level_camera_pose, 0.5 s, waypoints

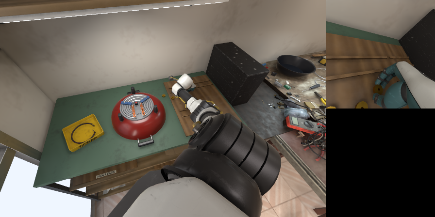R 163 704 709, 0 100 0, 47 0 88, 17, tips 15 31 124, 24 63 125, 6 64 125, -10 41 58, -21 41 52. Base. Head -51 51. Camera 732, 0 78 63, 100 0 0
R541676427500600500547500588017t500500500i500500500m500500500r500500500l500500500 B500500500 E500500

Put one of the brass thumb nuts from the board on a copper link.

R534666423500600500523500597002t500509497i499496499m500495498r499501499
